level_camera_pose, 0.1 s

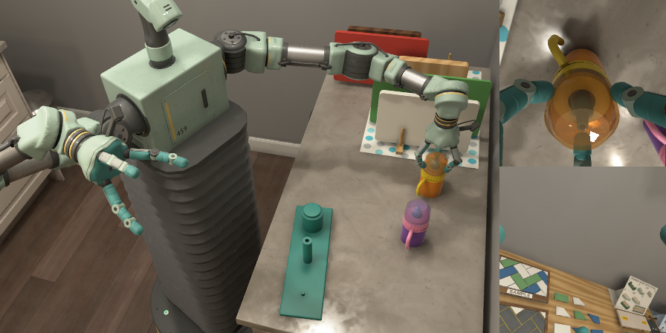R -231 663 615, 82 14 -56, -54 -12 -83, 142, tips 0 -82 147, 71 41 147, -71 41 147. L 438 1132 1083, -1 100 -1, 64 0 -77, 58, tips 0 36 146, 33 -18 146, -32 -19 146. Base. Camera 1259, -6 71 70, 100 9 0
R442666404582514444446488417142t500500500i500500500m500500500 L610783521499600499564500423058t500500500i500500500m500500500 B500500500

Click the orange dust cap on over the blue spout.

L609782521499600499564499423042t500484496i479512493m520511493
